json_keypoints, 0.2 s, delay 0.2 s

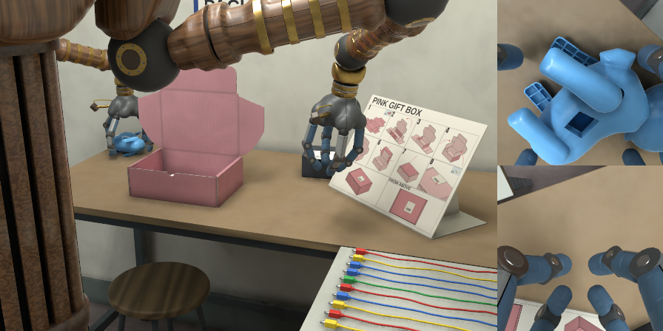R 591 -294 168, -1 18 -98, 68 72 12, 31, tips 0 -26 179, 25 0 179, 0 25 178, -26 0 178. L 683 601 34, 0 -1 -100, -22 98 -1, 154, tips 0 87 179, 86 0 179, 0 -87 179, -86 0 179. Base. Camera -573 -1030 626, 72 62 -32, 65 -76 -1
{"right": {"points": [592.5, -315.5, 285.6, 573.3, -312.4, 164.4, 608.2, -275.5, 170.7], "thumb": [0.0, -25.7, 178.8], "index": [25.4, -0.1, 178.8], "middle": [0.1, 25.1, 178.4], "ring": [-25.8, -0.3, 178.4]}, "left": {"points": [683.5, 601.4, 153.7, 664.5, 685.3, 33.2, 702.0, 515.9, 34.3], "thumb": [0.0, 86.5, 178.9], "index": [86.1, 0.1, 179.1], "middle": [0.3, -86.6, 178.9], "ring": [-86.2, 0.0, 179.1]}, "base": [0.0, 0.0, 0.000]}

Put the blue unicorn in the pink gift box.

{"right": {"points": [592.3, -316.0, 285.5, 573.0, -312.8, 164.3, 608.1, -275.7, 170.7], "thumb": [0.0, -25.0, 178.6], "index": [26.1, -0.1, 178.3], "middle": [0.1, 25.5, 178.5], "ring": [-26.1, -0.3, 178.6]}, "left": {"points": [682.7, 600.9, 150.8, 664.7, 681.6, 30.5, 700.8, 519.4, 31.1], "thumb": [0.0, 81.1, 178.9], "index": [81.1, 0.1, 179.1], "middle": [0.3, -81.1, 178.9], "ring": [-81.2, 0.0, 179.1]}}
